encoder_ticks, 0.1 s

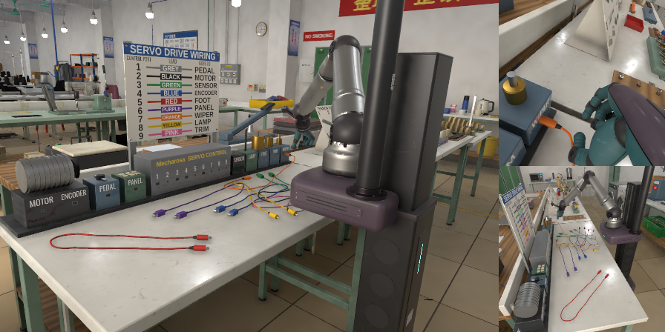R joints 54 48 19 85 103 -26 -64, 530 -459 86, 35 0 -94, 0 -100 0, 10, tips 17 29 106, 17 65 108, 6 43 74, -10 40 66, -22 39 60. Torso joints 648. Base. Camera -345 893 403, 63 -74 -25, -75 -66 4
2668,2589,2259,3018,3219,1749,1317,10,17,29,106,17,65,108,6,43,74,-10,40,66,-22,39,60,648,0,0,2048

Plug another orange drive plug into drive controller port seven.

2663,2581,2256,3032,3209,1755,1328,11,17,28,106,17,67,108,6,43,74,-10,40,65,-21,39,60,648,0,0,2048
